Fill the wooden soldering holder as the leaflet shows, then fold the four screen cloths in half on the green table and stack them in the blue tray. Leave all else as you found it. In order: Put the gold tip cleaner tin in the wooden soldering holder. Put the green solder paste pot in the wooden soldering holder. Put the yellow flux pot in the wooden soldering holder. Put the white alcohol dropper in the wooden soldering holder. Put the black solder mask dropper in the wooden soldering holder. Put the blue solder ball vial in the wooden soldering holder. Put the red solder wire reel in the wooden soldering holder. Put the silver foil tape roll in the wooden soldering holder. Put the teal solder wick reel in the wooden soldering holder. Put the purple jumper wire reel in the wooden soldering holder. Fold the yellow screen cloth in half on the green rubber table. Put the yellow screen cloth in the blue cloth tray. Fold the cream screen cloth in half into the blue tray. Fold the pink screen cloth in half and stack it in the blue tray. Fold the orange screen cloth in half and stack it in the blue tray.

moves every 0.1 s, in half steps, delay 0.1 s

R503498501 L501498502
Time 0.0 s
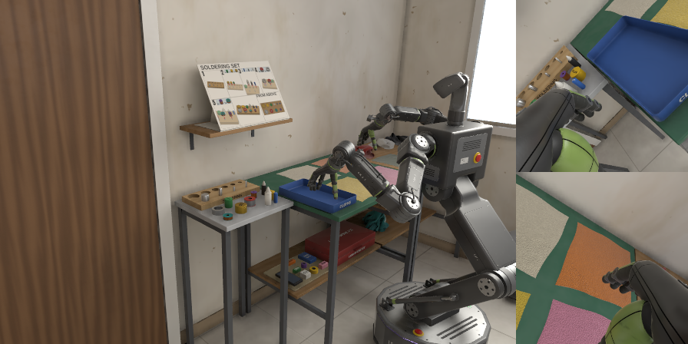C518 R644634777499600500450500586096t515488623i521606624m504606625r487607622l472604602e727599786 L568646636500600500551500414096t515512623i521394624m504394625r487393622l472396602e631643591

E510498
E534493
R501500502 E567487
E600481
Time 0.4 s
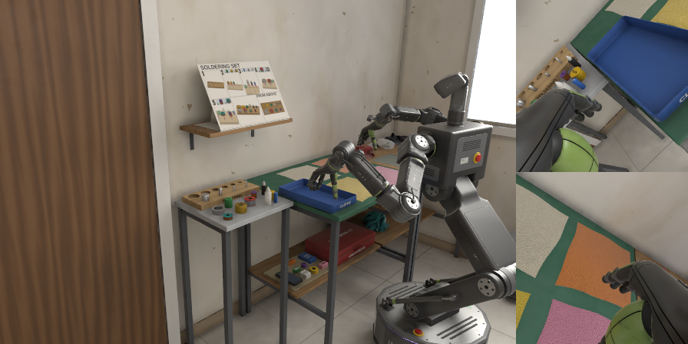C518 R644634777499600500450500586096t515488623i521606624m504606625r487607622l472604602e727599786 L568646636500600500551500414096t515512623i521394624m504394625r487393622l472396602e631643591

E621477
E627476
E617478
E590483
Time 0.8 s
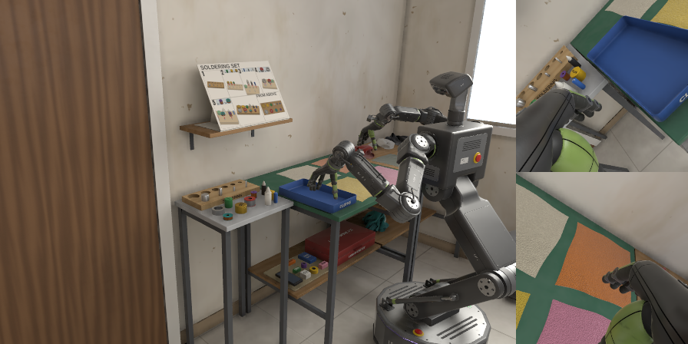C518 R644634777499600500450500586096t515488623i521606624m504606625r487607622l472604602e727599786 L568646636500600500551500414096t515512623i521394624m504394625r487393622l472396602e631643591

E554490
R502498500
hold
hold
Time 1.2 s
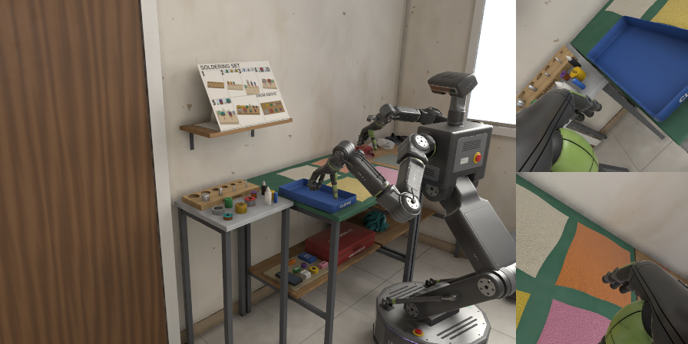C518 R644634777499600500450500586096t515488623i521606624m504606625r487607622l472604602e727599786 L568646636500600500551500414096t515512623i521394624m504394625r487393622l472396602e631643591

hold
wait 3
B499503500
B497509501
B496515502
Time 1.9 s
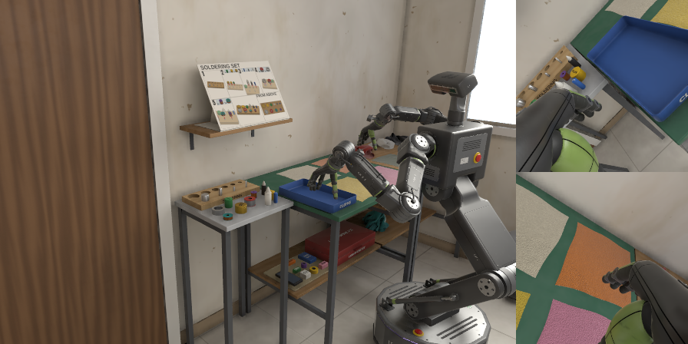C518 R643634777499600500450500586096t515488623i521606624m504606625r487607622l472604602e726599785 L568646636500600500551500414096t515512623i521394624m504394625r487393622l472396602e630643590

B494520503
B492526504
B491532505
B490536506
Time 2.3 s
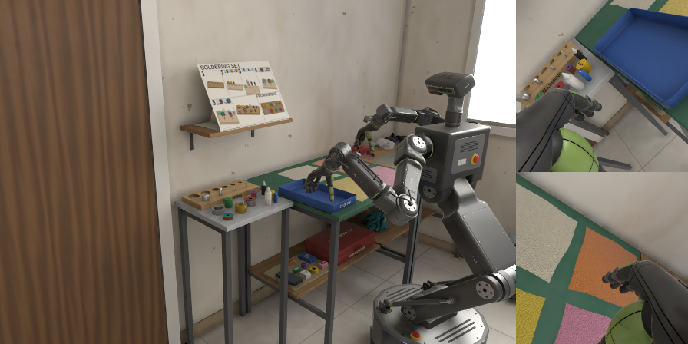C518 R634634767499600500448500586096t515488623i521606624m504606625r487607622l472604602e717599777 L560646625500600500552500415096t515512623i521394624m504394625r487393622l472396602e623643581

B488541506
B486545507
L503498499 B485549507
B485552508
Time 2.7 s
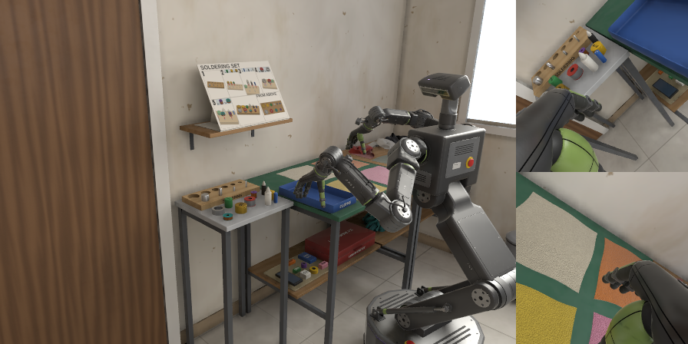C518 R620634753499600500447500585096t515488623i521606624m504606625r487607622l472604602e701599762 L549646610500600500554500416096t515512623i521394624m504394625r487393622l472396602e612643564

B484556508
B483558509
B482560509
B482561509
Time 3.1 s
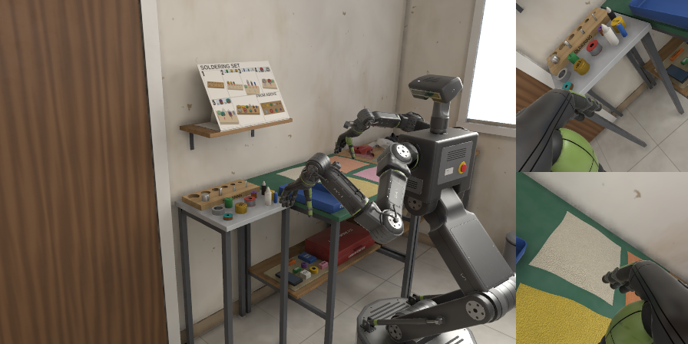C518 R598634729499600500445500583096t515488623i521606624m504606625r487607622l472604602e681599743 L531646584501600500556500417096t515512623i521394624m504394625r487393622l472396602e597643543

B482562509
B482562509
B481562509
B481562509
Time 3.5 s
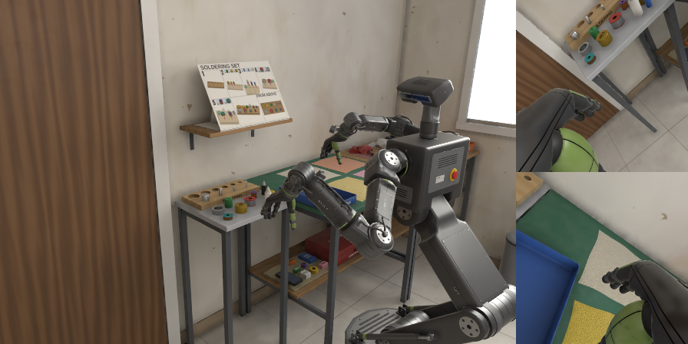C518 R580634708499600500443500582096t515488623i521606624m504606625r487607622l472604602e660599721 L517646561500600500558500418096t515512623i521394624m504394625r487393622l472396602e581643519

B482562509
B483559509
B483556509
B483554508
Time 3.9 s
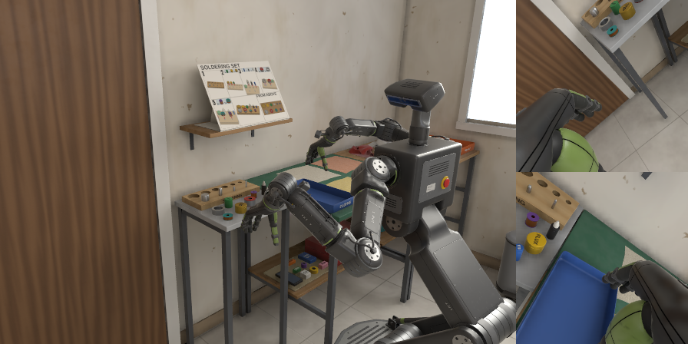C518 R560634684499600500440500580096t515488623i521606624m504606625r487607622l472604602e641599700 L501646536501600500560500420096t515512623i521394624m504394625r487393622l472396602e567643495

B485551507
B486548507
B488543507
B489539506
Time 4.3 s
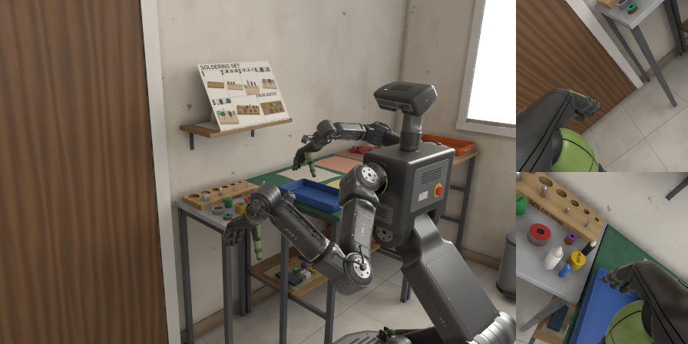C518 R545634664499600500439500579096t515488623i521606624m504606625r487607622l472604602e625599682 L489646514500600500562500421096t515512623i521394624m504394625r487393622l472396602e556644476

B490534505
B491529504
B493524504
B495518503
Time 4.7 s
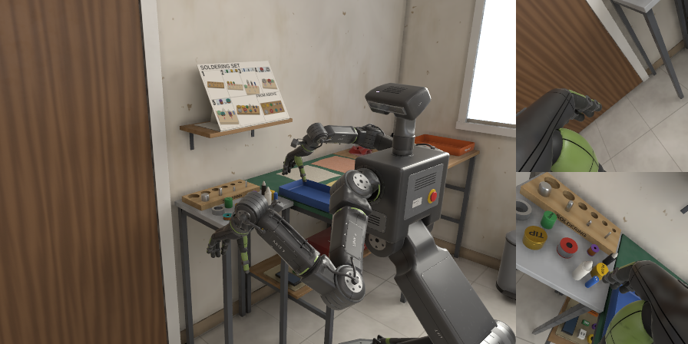C518 R534634650499600500437500578096t515488623i521606624m504606625r487607622l472604602e616599671 L481646499500600500563500422096t515512623i521394624m504394625r487393622l472396602e550643464

B496512502
B498506501
B502504501
B508507503
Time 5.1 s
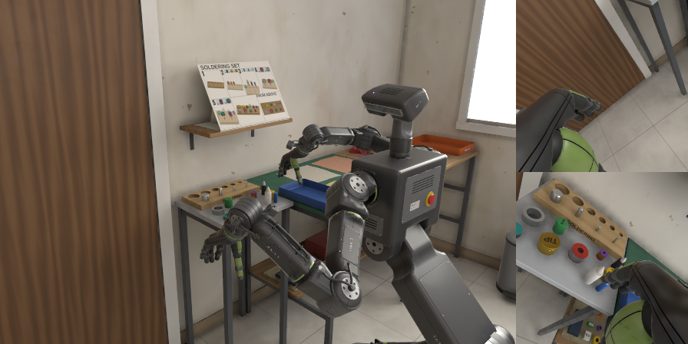C518 R532634647499600500437500578096t515488623i521606624m504606625r487607622l472604602e613599669 L479646496500600500563500423096t515512623i521394624m504394625r487393622l472396602e548644461

B515515506
B523524509
B530532512
B536538514
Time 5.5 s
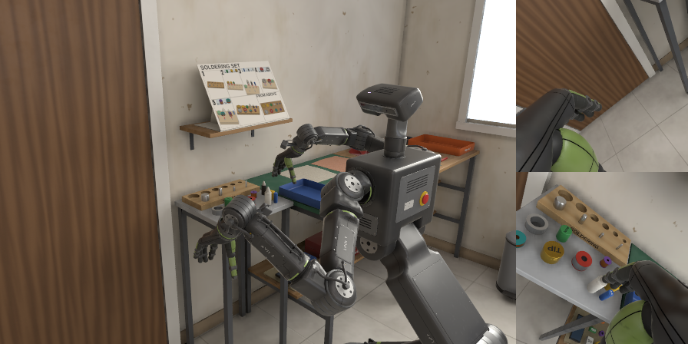C518 R520633646499600500435499576096t515488623i521606624m504606625r487607622l472604602e597599669 L471645494500600500565500424096t515512623i521394624m504394625r487393622l472396602e537643461

B540542516
B543545517
B544546518
B545547518
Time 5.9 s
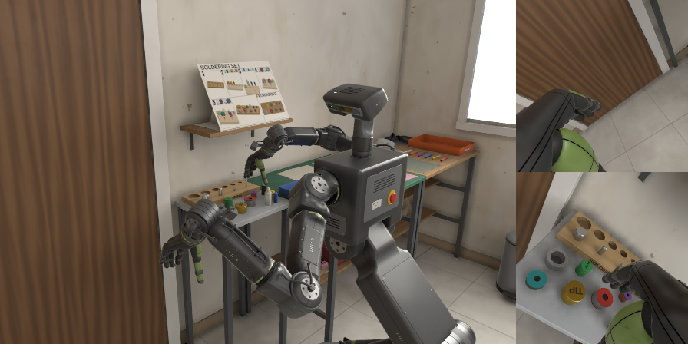C518 R489634643499600500432500573096t515488623i521606624m504606625r487607622l472604602e565599670 L447646489500600500569500427096t515512623i521394624m504394625r487393622l472396602e516644459

B545547518
B541544517
B538540516
B533534514
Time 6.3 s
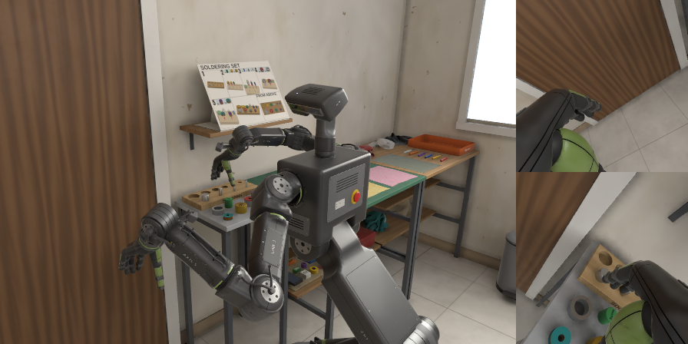C518 R454634637500600500427500569096t515488623i521606624m504606625r487607622l472604602e532599669 L421646481501600500573500432096t515512623i521394624m504394625r487393622l472396602e494643455

B527528511
B520521508
B512513505
hold
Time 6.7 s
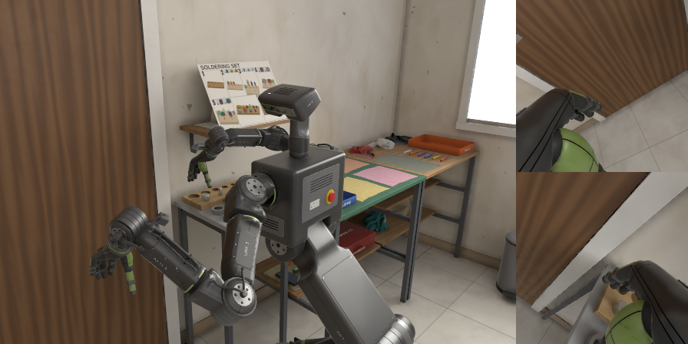C518 R439634635500600500426500567096t515488623i521606624m504606625r487607622l472604602e516599668 L410646478501600500575500433096t515512623i521394624m504394625r487393622l472396602e484644453

hold
hold
hold
hold
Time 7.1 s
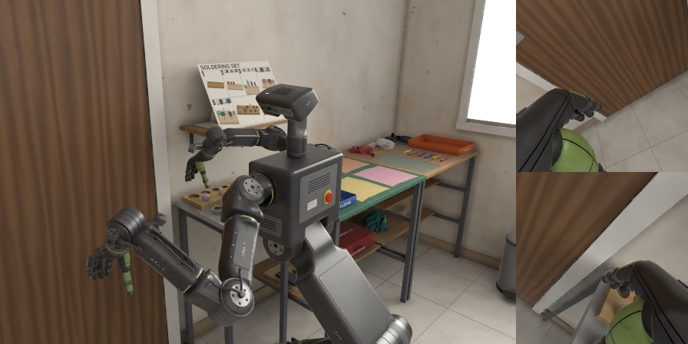C518 R440633635499600500426500567096t515488623i521606624m504606625r487607622l472604602e516599668 L411645477500600500575500434096t515512623i521394624m504394625r487393622l472396602e484643453

hold
hold
hold
hold
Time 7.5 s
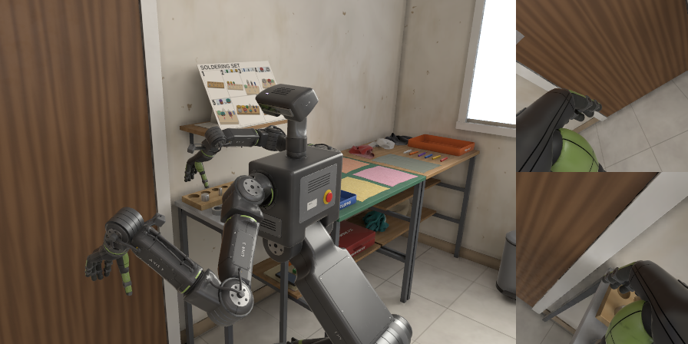C518 R439634634500600500426500567096t515488623i521606624m504606625r487607622l472604602e516599668 L410646477500600500575500434096t515512623i521394624m504394625r487393622l472396602e484643453

L502498501 E493498
E475495
E449490
E420485
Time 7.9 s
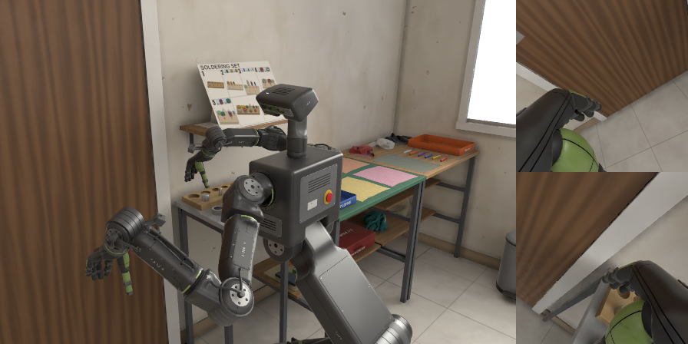C518 R439634634499600500426500567096t515488623i521606624m504606625r487607622l472604602e516599668 L410646477500600500575500434096t515512623i521394624m504394625r487393622l472396602e484643453

E392480
E369475
E350471
E337469
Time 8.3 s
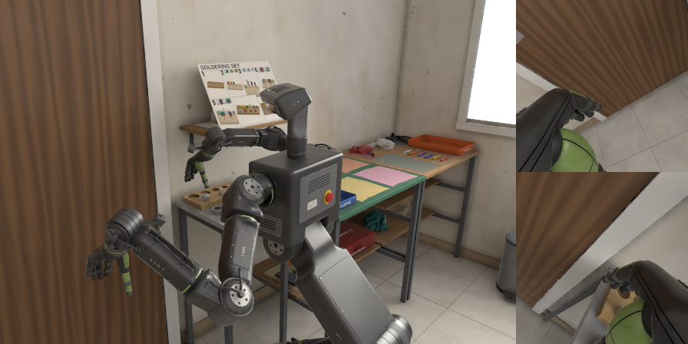C518 R439634634499600500426500567096t515488623i521606624m504606625r487607622l472604602e516599668 L410646477500600500575500434096t515512623i521394624m504394625r487393622l472396602e484644453

E331468
E332468
E341470
E357473
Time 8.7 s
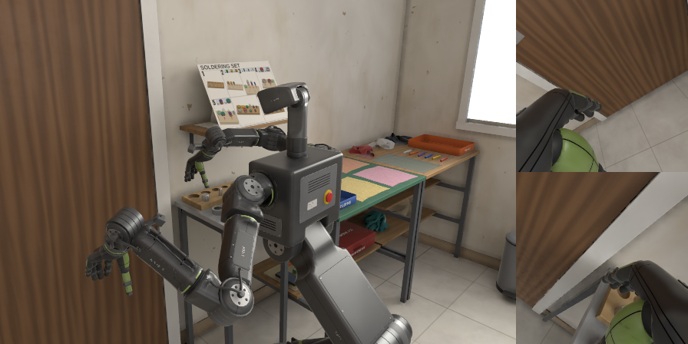C518 R439634634499600500426500567096t515488623i521606624m504606625r487607622l472604602e516599668 L410646477500600500575500434096t515512623i521394624m504394625r487393622l472396602e484644453

E378477
E405482
E435488
hold
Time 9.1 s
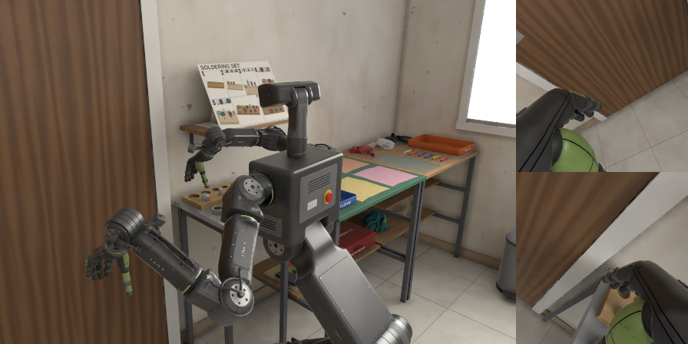C518 R439634634499600500426500567096t515488623i521606624m504606625r487607622l472604602e516599668 L410646477500600500575500434096t515512623i521394624m504394625r487393622l472396602e484644453

hold
hold
hold
hold
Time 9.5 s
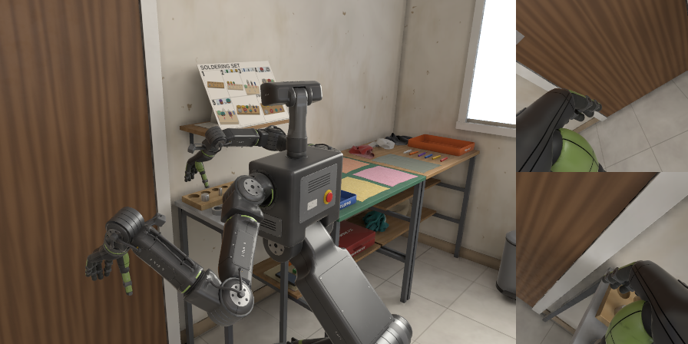C518 R439634634499600500426500567096t515488623i521606624m504606625r487607622l472604602e516599668 L410646477500600500575500434096t515512623i521394624m504394625r487393622l472396602e484644453

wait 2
E501505
E504526
E509558
E515589
E518606
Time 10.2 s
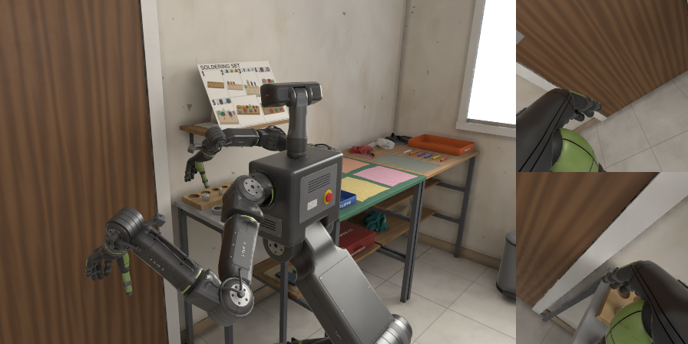C518 R439634634499600500426500567096t515488623i521606624m504606625r487607622l472604602e516599668 L410646477500600500575500434096t515512623i521394624m504394625r487393622l472396602e484644453

E517603
E513580
hold
hold
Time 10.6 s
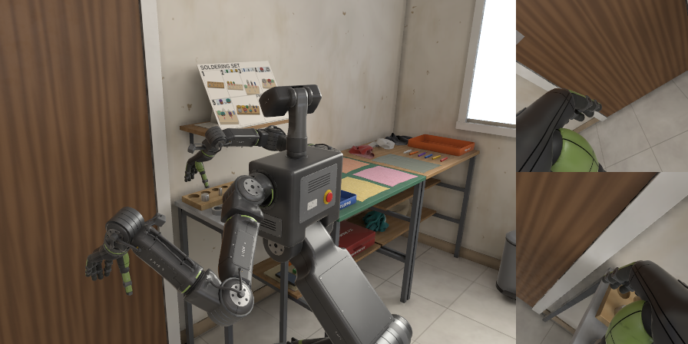C518 R439634634499600500426500567096t515488623i521606624m504606625r487607622l472604602e516599668 L410646477500600500575500434096t515512623i521394624m504394625r487393622l472396602e484644453

hold
hold
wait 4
Ri501500500r500495501
Rm501500500r500472499l501485506
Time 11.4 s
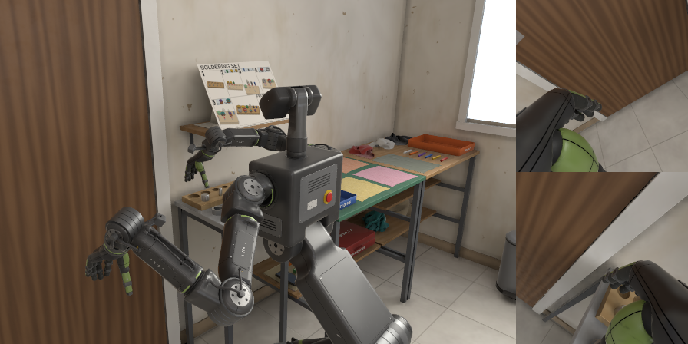C518 R439634634499600500426500567096t515488623i521606624m504606625r487605622l472604602e516599668 L410646477500600500575500434096t515512623i521394624m504394625r487393622l472396602e484644453

Ri502500500m502500500r501441477l505454502
Rr502443452l507438477
Rr504469449l505456453
Rl502485461
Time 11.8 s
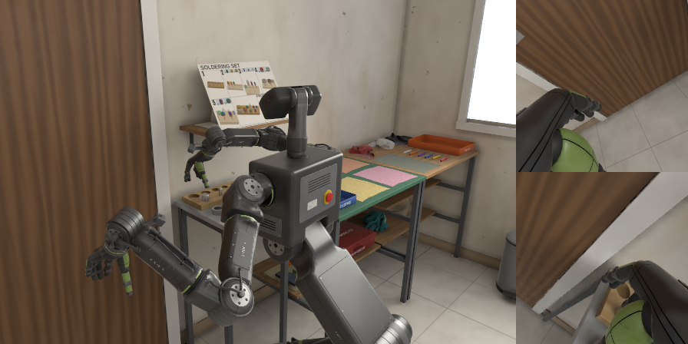C518 R439634634499600500426500567096t515488623i523605624m506606625r490541585l477544592e516599668 L410646477500600500575500434096t515512623i521394624m504394625r487393622l472396602e484644453

Rl501500480
Rr500501497
R507500503500502500500t500509501i500492501m500491500l501500497
R519506511502508501500t500512501m500488500
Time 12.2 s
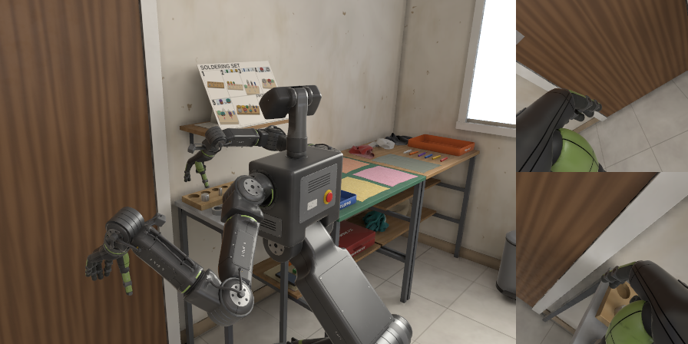C518 R439634634499600500426500567096t515488623i523605624m506606625r490540566l479539561e516599668 L410646477500600500575500434096t515512623i521394624m504394625r487393622l472396602e484644453

R535512521502514501500t500507501i500493501m500490500
R551516528504522502500t500504500i501495500
R560518533504526502500t500506501i500497500e533488520
R563520534504526502500t500502500i500499500e541470521
